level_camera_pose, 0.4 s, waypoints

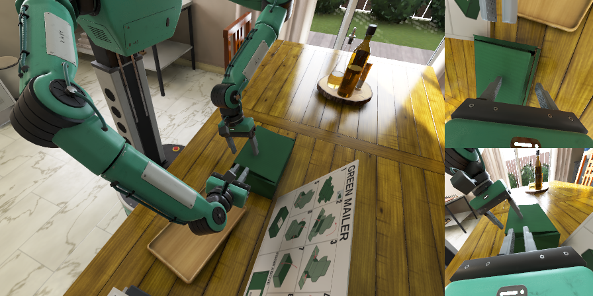R 63 557 466, 44 20 87, 89 0 -45, 20. L 83 590 583, 32 93 -17, -83 37 43, 74. Base. Camera 688, 1 70 71, 100 -1 0
R516639367544520587589500455020 L521648396532593483417537543074 B500500500

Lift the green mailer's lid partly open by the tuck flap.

R522647371546520586588500453020 L522645391520597488414524545074
